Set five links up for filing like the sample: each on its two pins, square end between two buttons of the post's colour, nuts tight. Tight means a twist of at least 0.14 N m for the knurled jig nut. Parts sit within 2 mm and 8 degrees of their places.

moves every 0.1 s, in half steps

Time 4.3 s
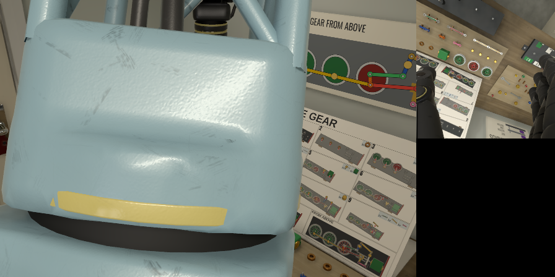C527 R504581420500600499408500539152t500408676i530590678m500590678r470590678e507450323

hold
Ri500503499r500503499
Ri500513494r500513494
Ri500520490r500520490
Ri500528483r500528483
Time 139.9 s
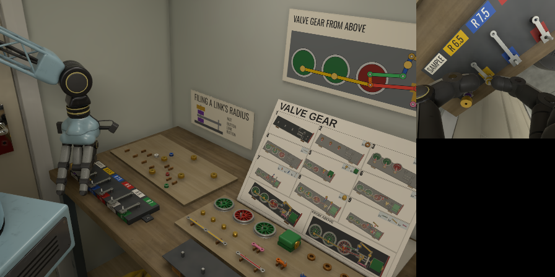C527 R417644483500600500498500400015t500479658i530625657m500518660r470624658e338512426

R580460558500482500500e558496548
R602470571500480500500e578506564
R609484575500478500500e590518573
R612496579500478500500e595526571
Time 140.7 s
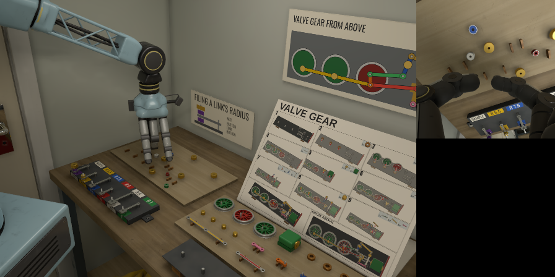C527 R462639515500600499530499405015t500479658i530625657m500518660r470625657e375521452

R588520560503482499500
R560532544503488499500
R536538526503492499500
R514532512
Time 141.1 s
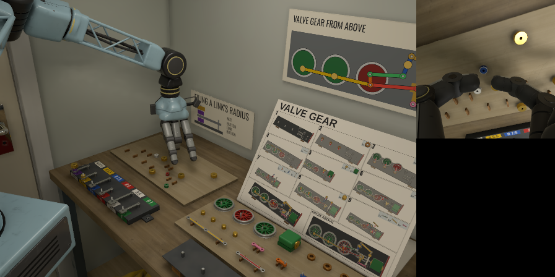C527 R474645524500600499539499408015t500479658i530625657m500518660r470625657e390529459

R502522504
hold
hold
hold
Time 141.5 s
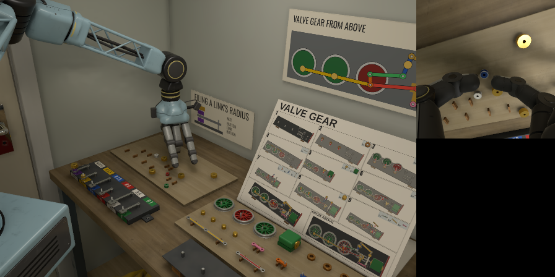C527 R474647524500600500538500408015t500479658i530625657m500518660r470625657e390530460

hold
R497508501
R496516500
R496520500
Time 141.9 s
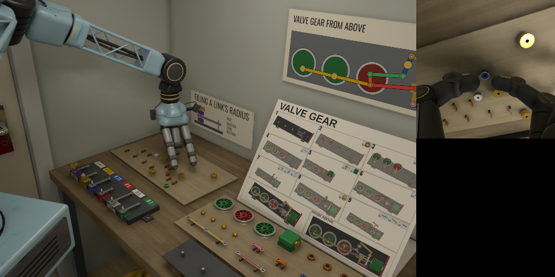C527 R474649524500600500538500408015t500479658i530625657m500518660r470625657e390531460

R497520501
R500516500
R501510498
hold
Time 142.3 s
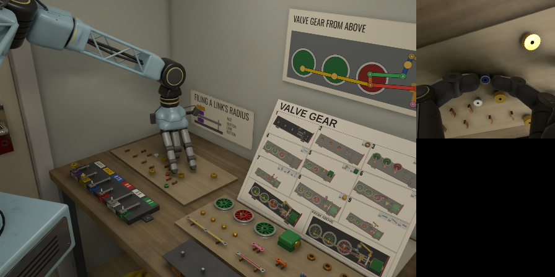C527 R473652524500600500538500408015t500479658i530625657m500518660r470625657e390533460

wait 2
Rt500503500m500497500
Rt500505500m500495500
Rm500495500
Rt500504500m500495500
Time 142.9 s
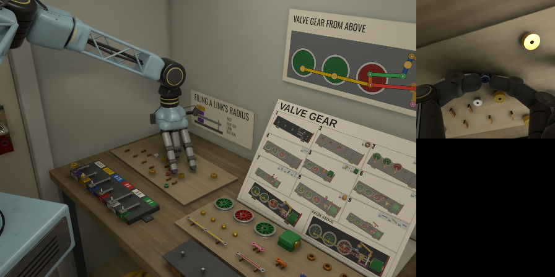C527 R473652524500600500538500408008t500483658i530625657m500514660r470625657e390533460

Rt500499500m500499500
Rt500500499i500498502m500497498r500498502
Rt500501498i500493506m500496497r500493506
Rt500503499m500496498r500493506
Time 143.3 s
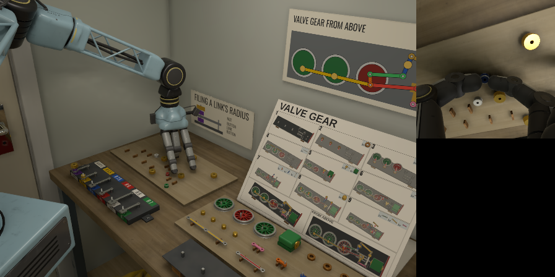C527 R473652524500600500538500408007t500482658i530623659m500513660r470623659e390533460

R494490494t500503499i500493506r500492506
R484472484500502500500i500493506r500492506e478478490
R464450463500504500500r500492506e453458477
R439434437500506500500i500498502r500492505e425436461
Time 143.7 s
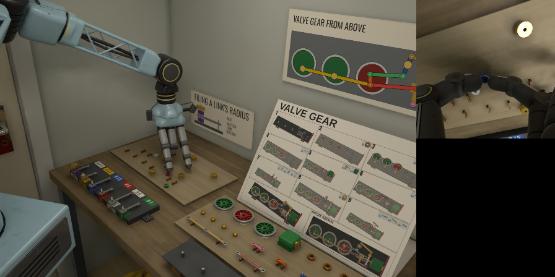C527 R470647520500600500537500407007t500483658i530614666m500513660r470613667e385528458

R420434419500508500500
R411446407497508501500
R408466403497508501500r500498501
R407484402497510501500e409452433
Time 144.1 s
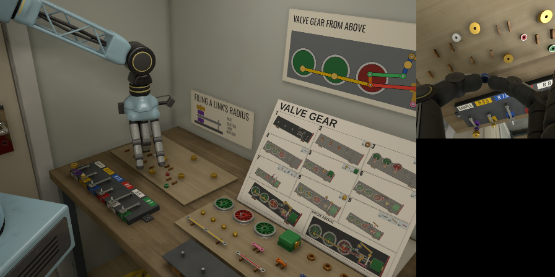C527 R452636501500600501532501405007t500483658i530612667m500513660r470607670e366512445

R405494401498510499500e410462432
R404498403497508501500e417464429
R410504408497508501500
R421510417497508501500
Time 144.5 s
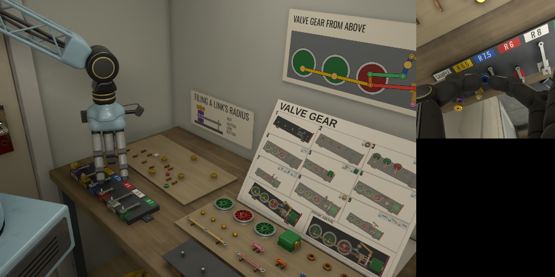C527 R434635483500600501526501403007t500483658i530612667m500513660r470606670e349504430

R439518437497506501500
R462526457497504501500
R481528477
R493522492
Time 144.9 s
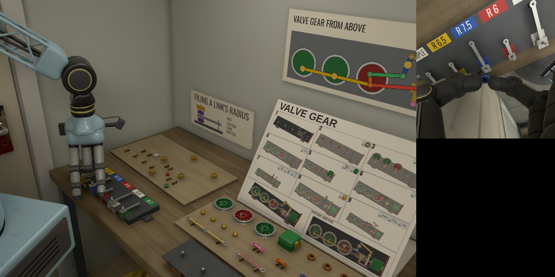C527 R423640471500600500522501402007t500483658i530612667m500513660r470606670e342502424

R498512499
hold
R500500500
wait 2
R500502500
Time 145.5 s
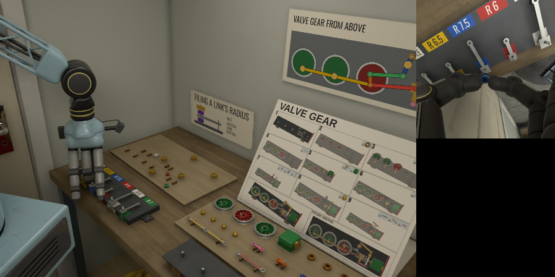C527 R422642471500600500522500402007t500483658i530612667m500513660r470606670e342503424

R501506498
R501508498e495512504
R501510498
R500510500
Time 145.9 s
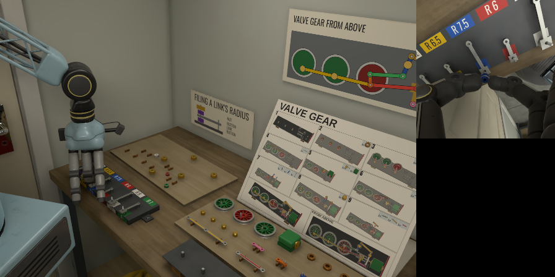C527 R422643470500600500522500402007t500483658i530612667m500513660r470606670e342505425

R502510501
R502508501
R500508500
R500510500
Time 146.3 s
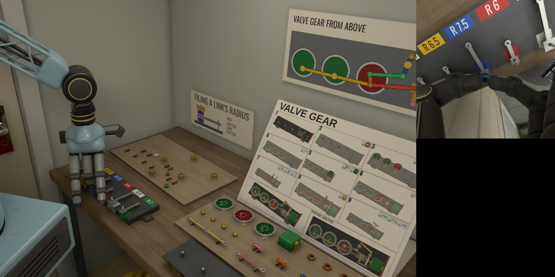C527 R423645471500600500522500402007t500483658i530612667m500513660r470606670e342506426

R501510498
R501510498
R500508500
R500506500
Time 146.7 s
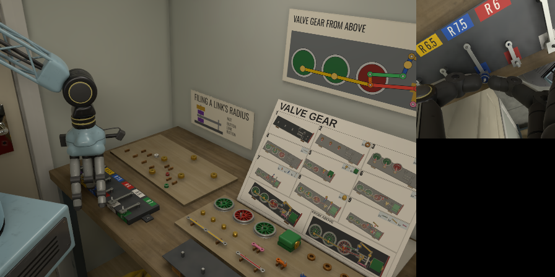C527 R423647471500600500522500402007t500483658i530612667m500513660r470606670e342507427

hold
hold
hold
R500500500t500502499i500501499m500499500
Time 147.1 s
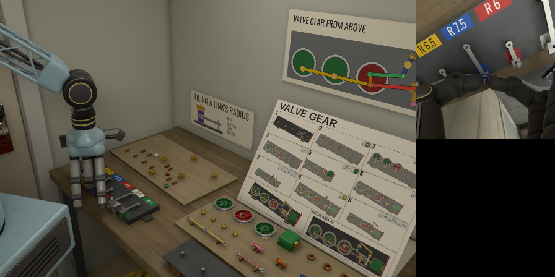C527 R423648470500600500522500402006t500483658i530612667m500513660r470606670e342508427

Rt500499500i500501500m500499500
Ri500501500m500501500
hold
Rt500498500i500503498m500504500r500504497
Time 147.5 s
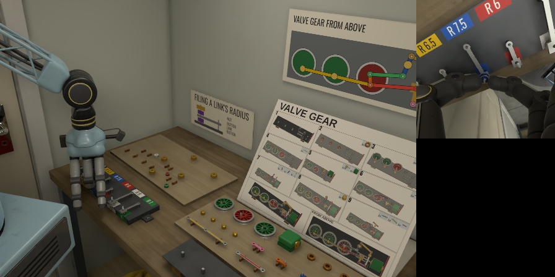C527 R423648471500600500522500402008t500482658i530613667m500513660r470606670e342508427

Rt500496500i500507495m500505500r500511493
Rt500497500i500506495m500505500r500513491
Ri500506495r500511492
Ri500505496r500508493
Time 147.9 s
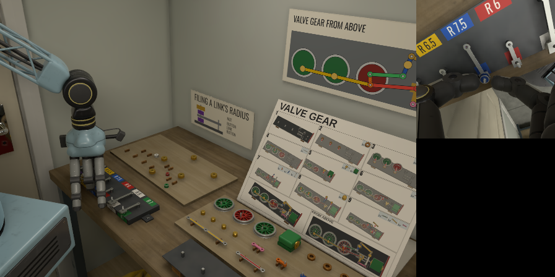C527 R423648471500600500522500402016t500479658i530616665m500519660r470618662e342508427

Rr500506495
Ri500505496
Ri500505495
R500492500i500504496
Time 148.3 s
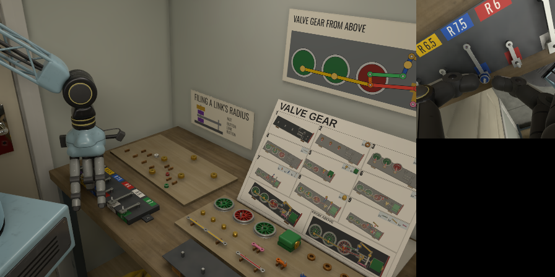C527 R423648471500600500522500402017t500479658i530621660m500519660r470624657e342508427

R502478501i500504496
R510464510500502500500i500503497
R522458529500504500500
R543466557500508500500e525506524
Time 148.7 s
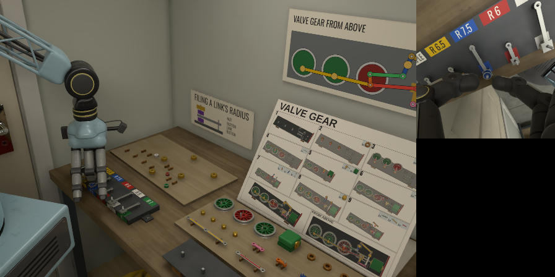C527 R425641473500600500521500402017t500479658i530619662m500519660r470624657e344504426

R563480583500512500500i500503497e543530550
R576492600500514500500i500503497e557542565
R584498606500516500500i500503497e567546571
R583500608500516500500i500503497e573552570
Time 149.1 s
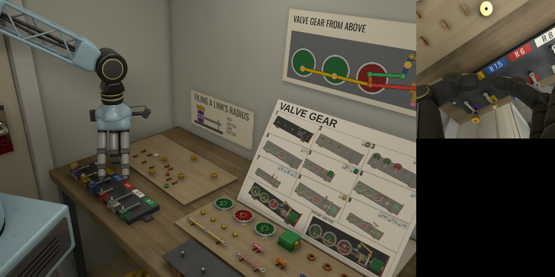C527 R440638493500600499510499401017t500479658i530617663m500519660r470624657e355512439

R583500608502516501500
R579506603503516499500
R571516592503514499500
R553530572503510499500i500506495
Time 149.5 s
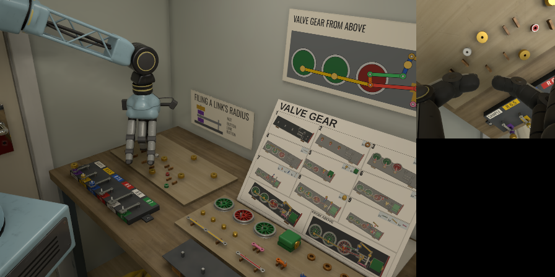C527 R456639515500600499499499400017t500479658i530615665m500519660r470624657e372524452

R533538547503506499500
R516536523
R507526508i500505496
R501514503i500505496
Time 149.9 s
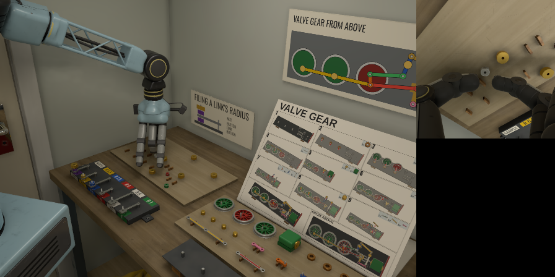C527 R461647522500600499496499400017t500479658i530619662m500519660r470624657e378531457

R498506499i500505496
Ri500504496
hold
hold
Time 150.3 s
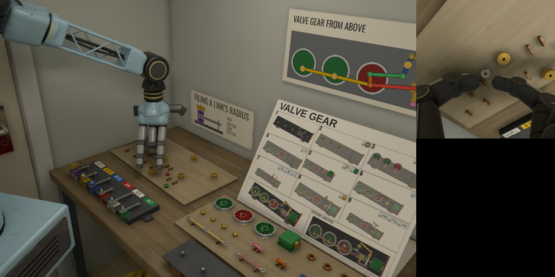C527 R461647522500600500496500400017t500479658i530623658m500519660r470624657e378531457

R498508499
R498516499
R500520500500502500500
R500518500
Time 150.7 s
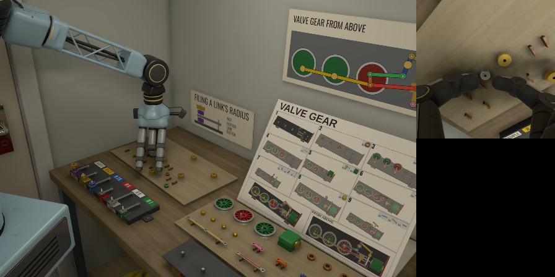C527 R461650522500600500496500400017t500479658i530624657m500519660r470624657e378532457

R500514500
R500508500
hold
hold
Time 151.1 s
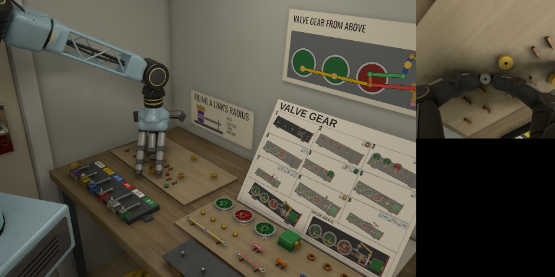C527 R461652522500600500496500400017t500479658i530624657m500519660r470624657e378534457

hold
R500500500t500504500m500497500
Rt500505500m500495500
hold
Rt500504500m500495500
Rt500501500m500499500
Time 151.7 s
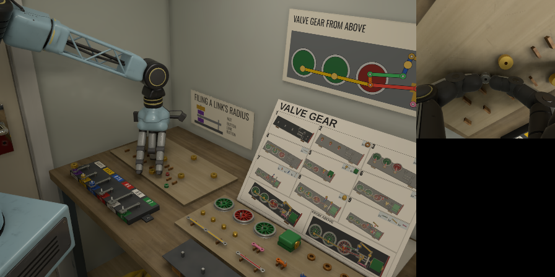C527 R461652522500600500496500400009t500483658i530624657m500515660r470624657e378534457

Rt500500499i500498502m500497499r500499501
Rt500501498i500494505m500496497r500494505
Rt500502498i500493506m500495498r500493506
R501490498i500492506r500492506
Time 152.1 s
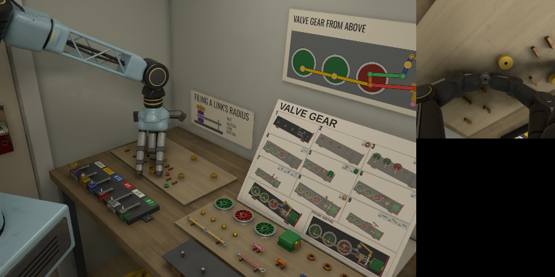C527 R461652522500600500496500400008t500483658i530620661m500514660r470620661e378534457

R501472498i500492506r500492506e496486495
R496454486i500492506m500496498r500492506e484474488
R490442466i500492505r500493505e474458480
R482444436i500493504r500493505e462442469
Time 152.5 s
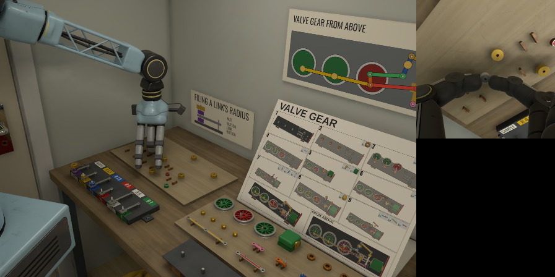C527 R460644518500600500496500400008t500483658i530610668m500514660r470611668e375528455

R475456407e451438460
R467474389e446442457
R465490380e447448455
R466498376e452454456
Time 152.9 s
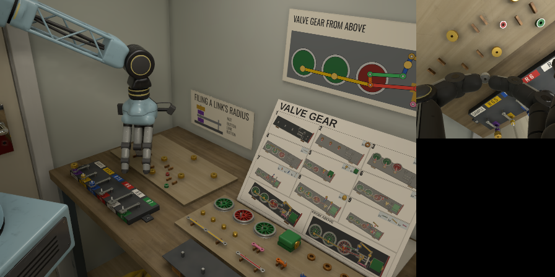C527 R455637500500600501496501400008t500483658i530606670m500514660r470606671e364515445

R465502373497500501500e454458455
R463500377e459458455
R465500378e461460456
R468502384e468466460
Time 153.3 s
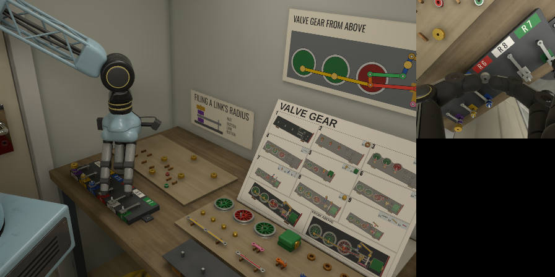C527 R446637470500600501496501400008t500483658i530606670m500514660r470606671e355505435

R471504395e474472464
R478510418e482484476
R486516448e489498491
R492518474e495508501
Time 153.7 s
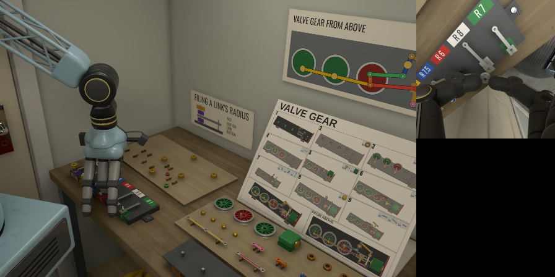C527 R441639452500600501496501400008t500483658i530606670m500514660r470606671e351501430

R497514489e499510506
R499510497e501508505
Re502504504
hold
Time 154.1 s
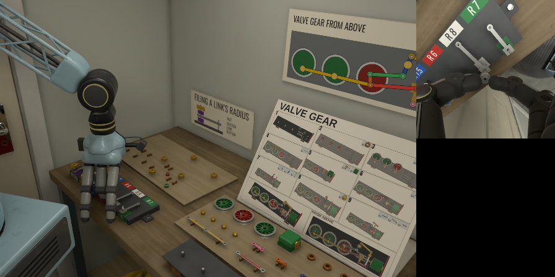C527 R441642451500600500496500400008t500483658i530606670m500514660r470606671e351502431

hold
hold
R500502500
R500506500
R502510501
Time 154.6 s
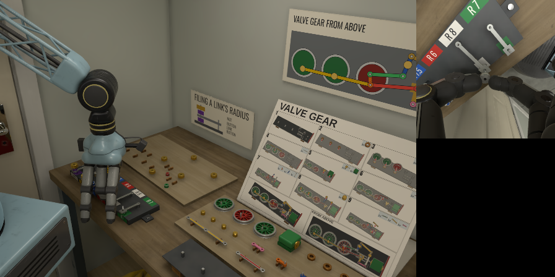C527 R441642451500600500496500400008t500483658i530606670m500514660r470606671e351502431

R502510501
R500510500
R501510498
R501512498
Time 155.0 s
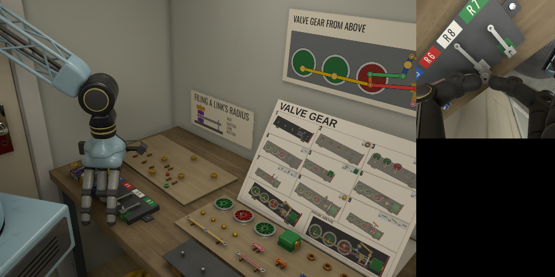C527 R441645451500600500496500400008t500483658i530606670m500514660r470606671e352504433

R500512500
R500510500
R500510500
R501508498i500499501r500500499
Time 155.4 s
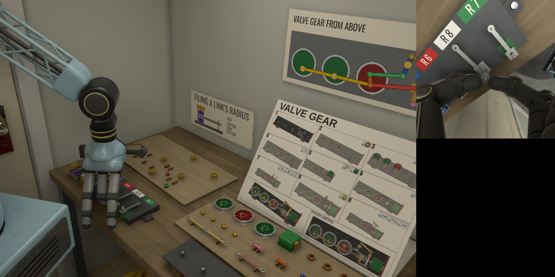C527 R441647451500600500496500400007t500483658i530606670m500514660r470606671e352505434

Rm500496498
R500500500r500499500
hold
hold
Rt500501500m500498499
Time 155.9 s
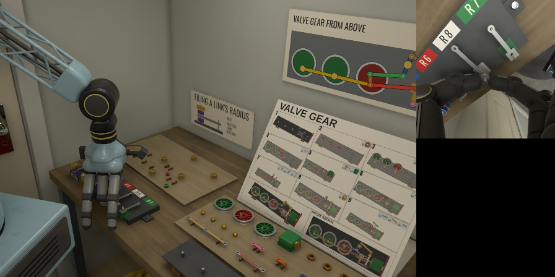C527 R441648451500600500496500400007t500483658i530605671m500514660r470605671e352506434

Rt500501500m500499500r500501500
Rt500499500m500501500
hold
Rt500498500m500502500
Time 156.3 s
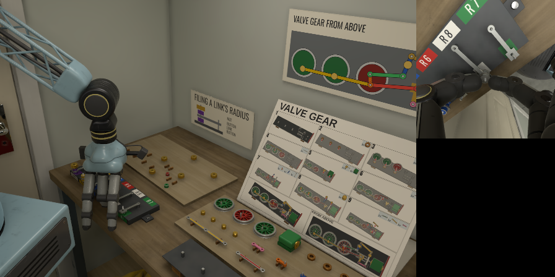C527 R441647451500600500496500400008t500482658i530605671m500514660r470606671e352506434

Rt500497500i500509494m500504500r500508495
Ri500514491r500513491
Ri500514490r500513490
Ri500510492r500511492
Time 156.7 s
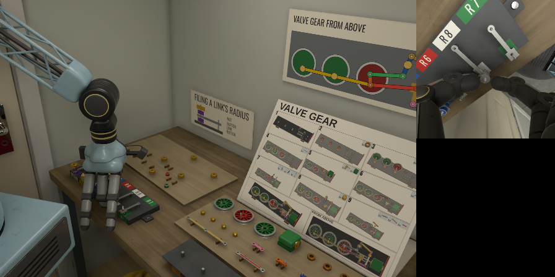C527 R441647451500600500496500400014t500480658i530618663m500518660r470617663e352506434

Ri500506495r500507494
Ri500505496
Rr500503498
R507494504500498500500e502502501
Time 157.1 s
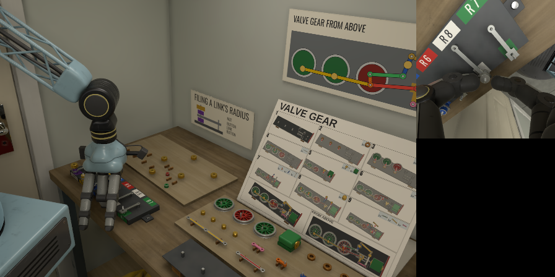C527 R441647451500600500496500400015t500479658i530625657m500518660r470625657e352506434

R518482513500492500500e508496502
R539472529500482500500e525494512
R564468549500470500500e548496528
R584476563500462500500e568504542
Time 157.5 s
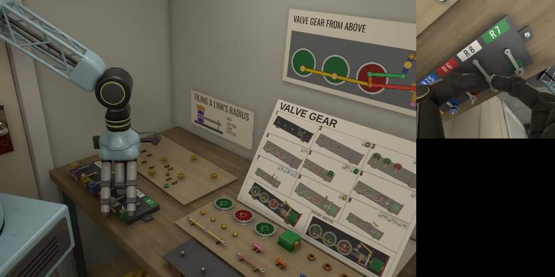C527 R451642459500600500512500401015t500479658i530625657m500518660r470625657e358505437

R595488571502458501500e579514551
R593500570502458501500e581524552
R584508563500462500500
R564516549502472501500
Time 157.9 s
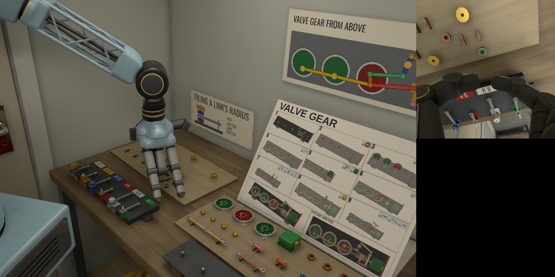C527 R470642473499600499541499409015t500479658i530625657m500518660r470625657e374510447

R542526531503482499500
R520528517503490499500
R506520506
R502510501
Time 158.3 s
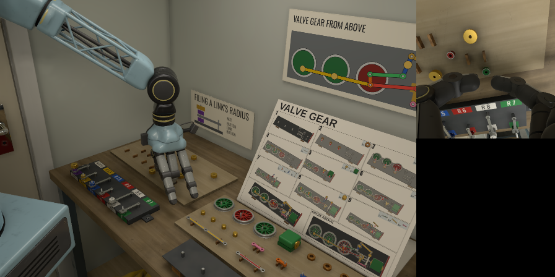C527 R474647476499600500547500412015t500479658i530625657m500518660r470625657e381514452

hold
R498502499
hold
hold
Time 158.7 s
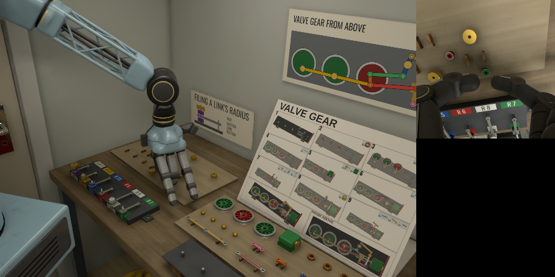C527 R474647476500600500546500411015t500479658i530625657m500518660r470625657e381514452

R501508498
R503516499
R503520499
R503518499
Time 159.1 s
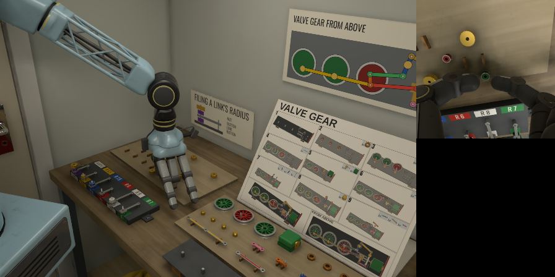C527 R474651476499600500546500411015t500479658i530625657m500518660r470625657e382516453

R501514498
R500508500
R500504500
hold
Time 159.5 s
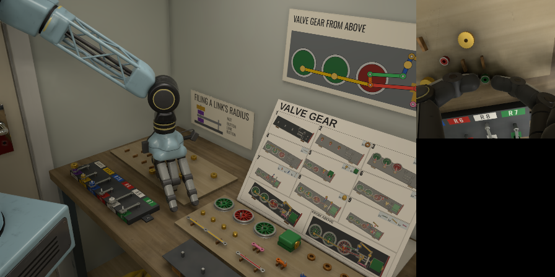C527 R474652476500600500546500411015t500479658i530625657m500518660r470625657e383517453

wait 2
Rt500504500m500497500
Rt500505500m500495500
Rt500505500m500495500
Rt500504500m500495500
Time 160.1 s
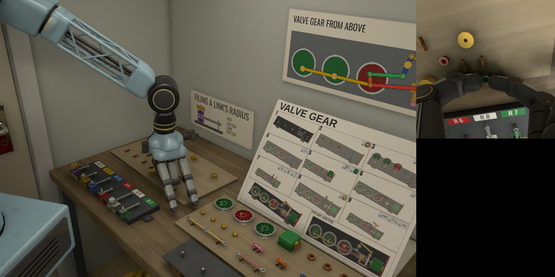C527 R474652476500600500546500411007t500483658i530625657m500514660r470625657e383517453

Rt500504500m500495500
Rt500500499i500499501m500498498r500499501
Rt500501498i500496504m500496497r500495504
Ri500493506r500493506
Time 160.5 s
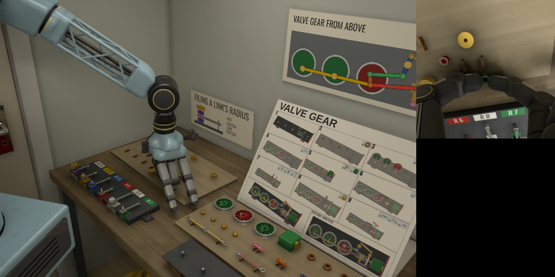C527 R474652476500600500546500411006t500483658i530622659m500513660r470622660e383517453

R494490494500502500500t500503498i500493506m500495498r500493506
R488472481500508500500t500503499i500494505r500492506e476484486
R473454459500518500500e458466473
R455440434500528500500
